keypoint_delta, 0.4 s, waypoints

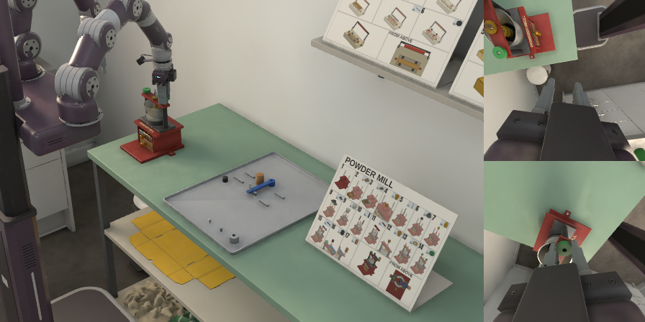R -276 1213 2412, -1 100 1, -25 1 -97, 28. L -520 1133 2474, 4 99 -13, -94 -1 -33, 38. Base. Camera 2276, 0 52 85, 100 0 0

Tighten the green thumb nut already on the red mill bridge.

R499501499509500464496500538 L500500500 B500500500
